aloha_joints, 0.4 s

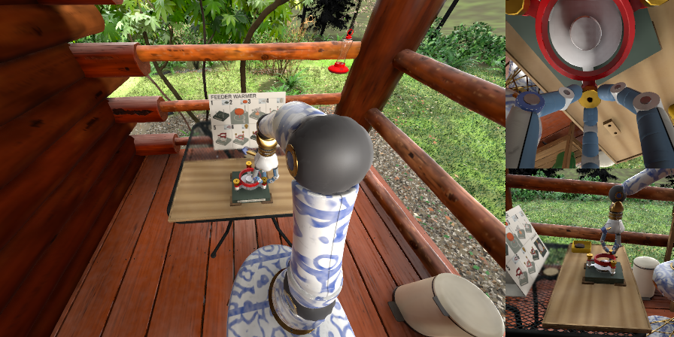R joints -18 11 -19 113 4 57 66, 450 7 843, 1 0 -100, 36 -93 1, 21, tips 0 -18 146, 16 10 146, -15 10 147. Torso joints 354. Camera 19 136 1379, 67 -12 -73, -18 -98 0
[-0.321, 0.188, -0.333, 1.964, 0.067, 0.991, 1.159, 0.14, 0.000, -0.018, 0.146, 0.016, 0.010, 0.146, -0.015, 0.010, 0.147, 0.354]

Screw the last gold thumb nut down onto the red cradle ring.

[-0.416, 0.195, -0.441, 1.964, 0.095, 0.991, 2.110, 0.04, 0.000, -0.014, 0.145, 0.011, 0.007, 0.144, -0.010, 0.005, 0.145, 0.354]
